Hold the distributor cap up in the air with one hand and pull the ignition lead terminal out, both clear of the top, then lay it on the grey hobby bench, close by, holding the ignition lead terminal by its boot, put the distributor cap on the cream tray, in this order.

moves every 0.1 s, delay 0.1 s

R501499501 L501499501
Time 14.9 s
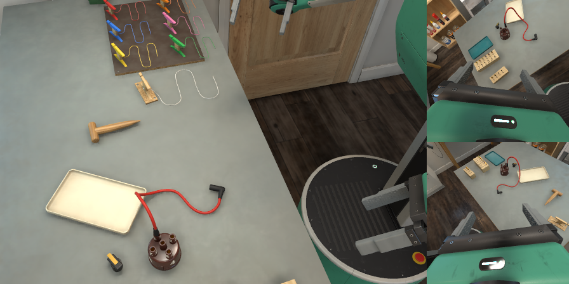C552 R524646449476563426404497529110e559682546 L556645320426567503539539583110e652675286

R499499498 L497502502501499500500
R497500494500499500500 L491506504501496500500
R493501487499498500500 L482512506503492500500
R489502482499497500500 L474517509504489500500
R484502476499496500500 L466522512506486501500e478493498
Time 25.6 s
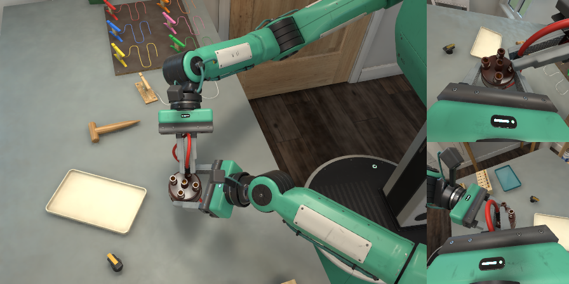C552 R485676365504559419400500495011e546669473 L480689364418547533526480594073e600650294

R503487498
hold
hold
hold
L502511504499501498500
L503511505500501498500
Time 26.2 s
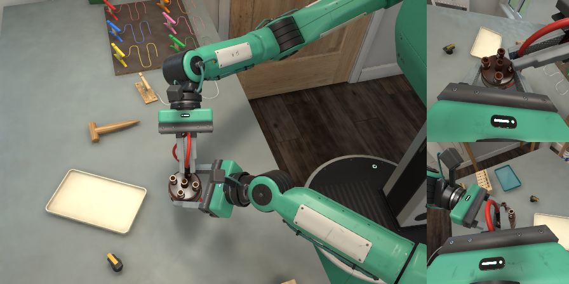C552 R485675365504559419400501496011e546669473 L480689364418547533526480594073e600650294

L503511505501500498500
L502505504501500499500
L501500502502500499500
hold
hold
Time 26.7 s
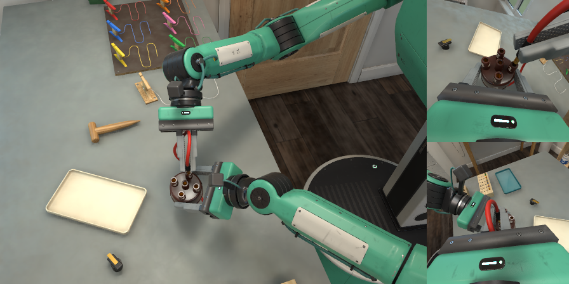C552 R486673364504557418400500495011e546669473 L480692365420548535526477594073e600651294

hold
hold
hold
hold
hold
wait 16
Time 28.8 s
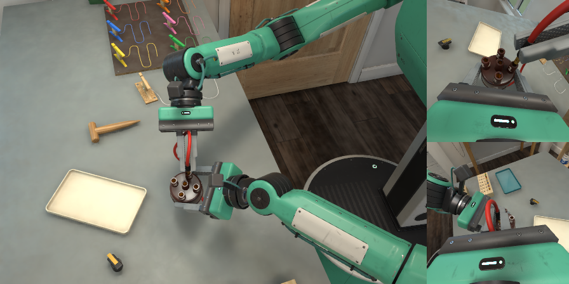C552 R486673364504557418400500495011e546669473 L480692365420548535526477594073e600651294

hold
hold
hold
hold
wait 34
R498494502501501500506 L500501496498501500506e497495501
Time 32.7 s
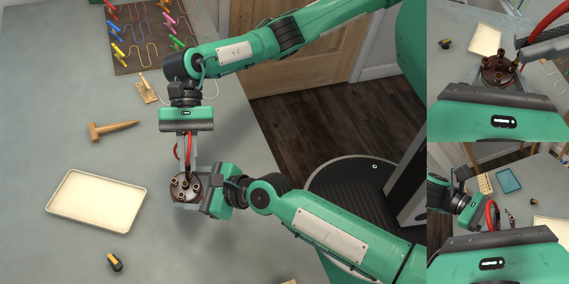C552 R486673364504557418400500495011e546669473 L480692365420548535526477594073e600651294

R493491503502503500500 L498504489497501500500e497490500
R485499508506507499500 L496503477494502500500
R478513514509511498506 L494502467492502500500
R477524515511513498500 L492500457490503499500
R483534511512514498500 L491501454489503499500e498473499
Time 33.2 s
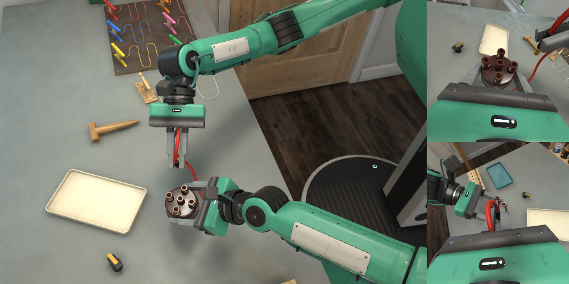C552 R478675368496565424400502507011e544664473 L478694354421551532529485595073e600645293

R493543504512515498500 L492499457490503500500e497475500
R502549498512515499500 L494500466492502500506
R511552493511513499500 L496499476494501500500
R515549490510511499500e513514483 L498499485496501500500
R518548490508510498500e514514481 L500498493
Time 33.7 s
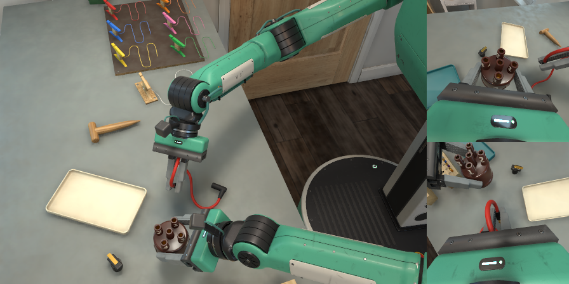C552 R477699367482579442405501531011e546668471 L474694335422556528532499595073e601636292

R518542489506508499500e513512483 L501498499499500500500
R511534492504505499500e512508484
R505527495
R500519495
R499512494
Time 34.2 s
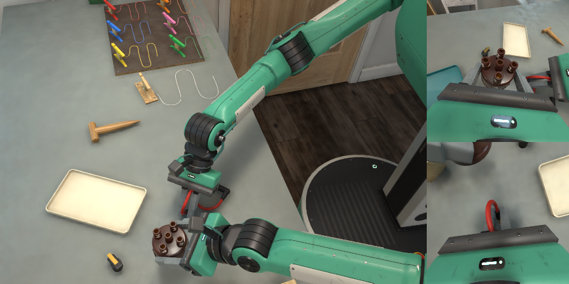C552 R482718362478584450409500541011e552674463 L473694334422557527533500595073e601635292

R500507498500501500506
R501504500500501500500
hold
hold
hold
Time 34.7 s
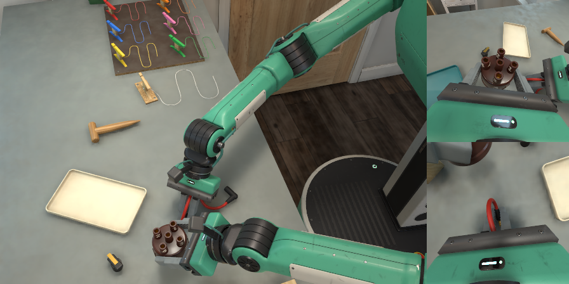C552 R482720360478584451409500541012e553673460 L474694334422557527533500594073e601635292

hold
hold
hold
hold
hold
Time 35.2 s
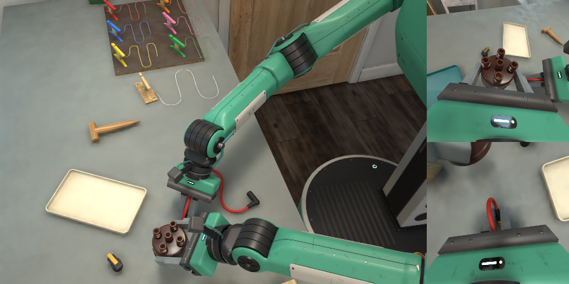C552 R482720360478584451409500541012e553673460 L474694334422557527533500594073e601635292

hold
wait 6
R501500502500500500528
hold
R501500502
hold
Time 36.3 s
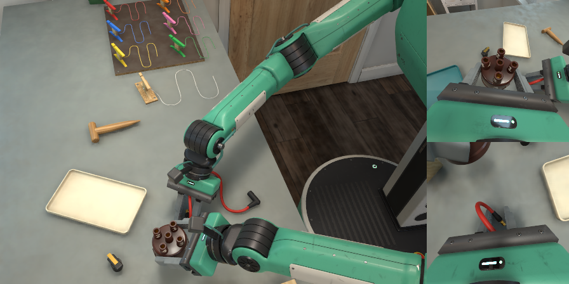C552 R482721360478584451409500541039e553673460 L473694334422557527533500594073e601635292

hold
hold
hold
hold
R498492507 L501499502500500500490
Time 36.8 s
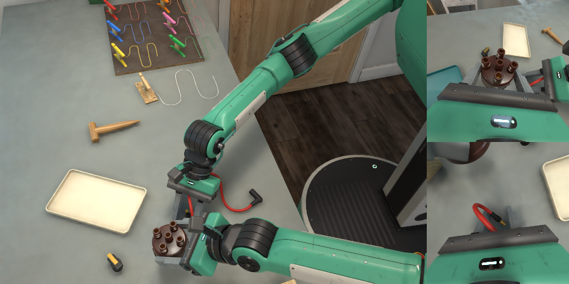C552 R482721361478584451409500541039e553673460 L473694334422557527533500594073e601635292

R495485514 L500499502
R492476521 L496499507
R492471526499500500505 L490499513
R495466531497500501500 L481499520
R501464535494500503511 L474500527
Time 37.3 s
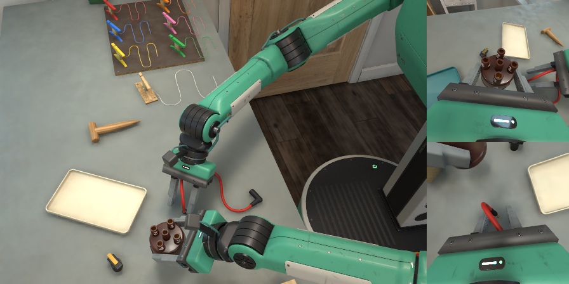C552 R479712368478584451409500541045e550673468 L471694336422557527533500594073e598635294

R511464537490499504500 L468500533
R519465537488499505507 L464500535
R522469534488500505500e506526547 L463499536
R519473528490500504503 L463499537
R514481520492500503500 L463500536
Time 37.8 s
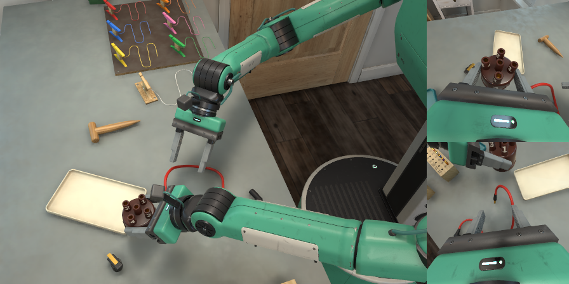C552 R484695386472573438409500541063e548683494 L454695352422557527533500594073e581638308

R510486513494499502500 L463501536
R506493507 L464504535
R502496503499500500500 L467509533
L477519523
L488529513
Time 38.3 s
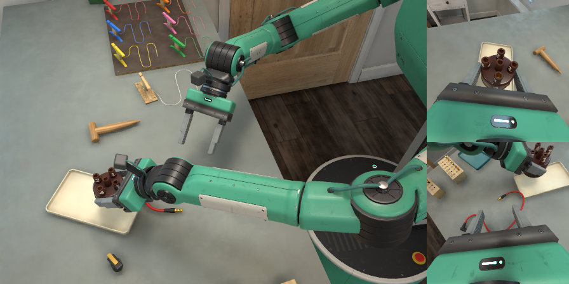C552 R489689392470567432409500541066e550687503 L435697370422557527533500594073e565645330

L497533504
L501531501500500500500
L502523500
L502515502
L502506501
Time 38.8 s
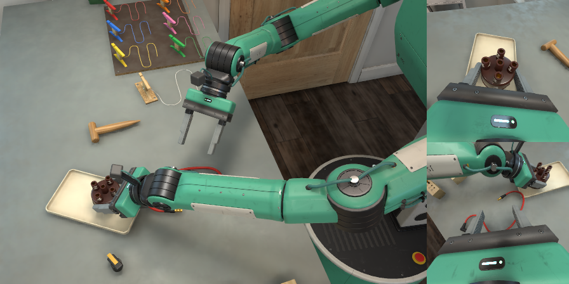C552 R489689392470567432409500541066e550687503 L431712373422557527533500594073e562657341

hold
hold
hold
hold
hold
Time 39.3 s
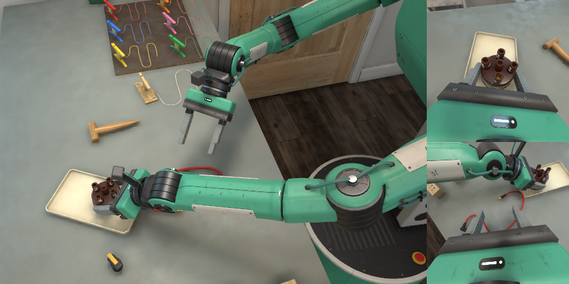C552 R489689392470567432409500541066e550687503 L431714373422556527533501594073e562658342

R500500499
hold
hold
hold
L503503501501500499524
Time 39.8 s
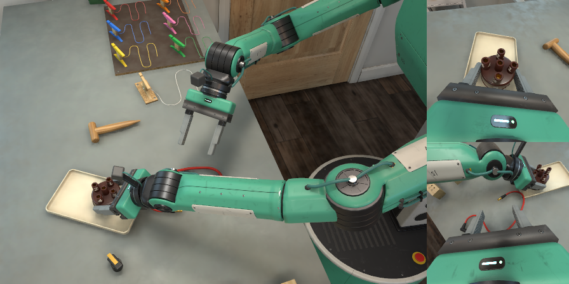C552 R489689391470567432409500541066e550687502 L431714373422556527533501594073e562658342

hold
hold
hold
L504496501
L505490500
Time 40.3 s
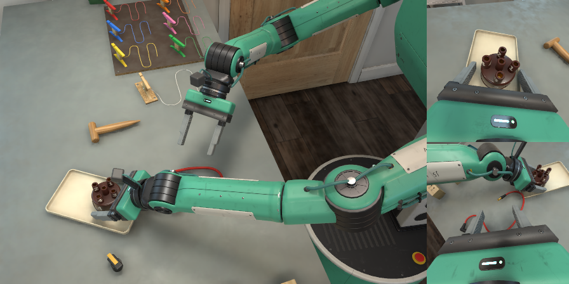C552 R488689391470567432409500541066e550687502 L431715373422556527533500594097e562659342

L508482498
L513471497500500500503e505472479
L519461495499500500507e507462472
L525456493
L528456492500500499504
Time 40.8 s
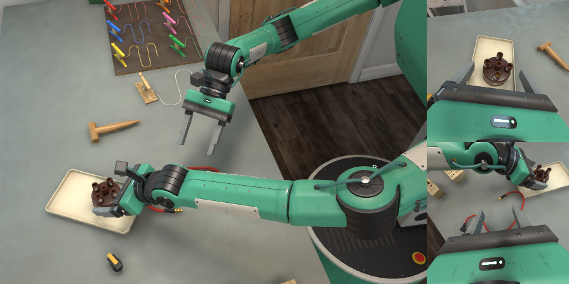C552 R488690391470567432409500541066e550687502 L434707372422556527533500594104e564647332

L526460493
L522466495500500500500
L517476497
L512484498
L506492500
